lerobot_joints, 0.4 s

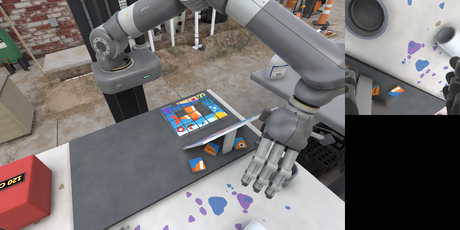R joints -47 60 -38 63 -11 86 45, 679 235 128, -1 -35 -94, 62 -74 27, 152, tips 0 -92 176, 30 91 178, 0 91 178, -30 91 178. Torso joints 719. Base. Camera 827 -81 590, -67 28 -69, 45 89 -8
{"j1.pos": -47.0, "j2.pos": 60.1, "j3.pos": -37.8, "j4.pos": 63.5, "j5.pos": -10.7, "j6.pos": 86.2, "j7.pos": 44.7, "grip.pos": 100, "thumb_x.pos": 0.0, "thumb_y.pos": -92.4, "thumb_z.pos": 176.2, "index_x.pos": 30.3, "index_y.pos": 90.6, "index_z.pos": 177.7, "middle_x.pos": 0.0, "middle_y.pos": 90.7, "middle_z.pos": 178.5, "ring_x.pos": -30.3, "ring_y.pos": 90.8, "ring_z.pos": 177.9, "t1.pos": 719.0, "forward.pos": 0.0, "left.pos": 0.0, "turn_left.pos": 0.0}

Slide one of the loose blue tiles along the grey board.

{"j1.pos": -40.2, "j2.pos": 65.7, "j3.pos": -34.7, "j4.pos": 61.8, "j5.pos": -20.1, "j6.pos": 95.8, "j7.pos": 25.4, "grip.pos": 100, "thumb_x.pos": 0.0, "thumb_y.pos": -93.2, "thumb_z.pos": 176.2, "index_x.pos": 30.3, "index_y.pos": 90.3, "index_z.pos": 177.8, "middle_x.pos": 0.0, "middle_y.pos": 90.6, "middle_z.pos": 178.5, "ring_x.pos": -30.3, "ring_y.pos": 90.2, "ring_z.pos": 177.7, "t1.pos": 719.0, "forward.pos": 0.0, "left.pos": 0.0, "turn_left.pos": 0.0}
